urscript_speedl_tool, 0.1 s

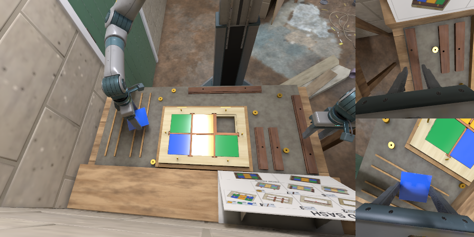R -306 779 411, -1 100 0, 29 0 -96, 99. L 456 789 284, 0 100 0, -100 0 9, 49. Base. Camera 881, -12 89 45, 99 13 0

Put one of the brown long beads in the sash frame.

speedl(in_tool([0.241, 0.147, -0.004, 0.01, 0.01, -0.78]), a=5) # right
rq_move(77) # right
speedl(in_tool([0.000, 0.000, 0.000, 0.00, 0.00, 0.00]), a=5) # left
rq_move(158) # left
set_base([0.000, 0.000, 0.00])
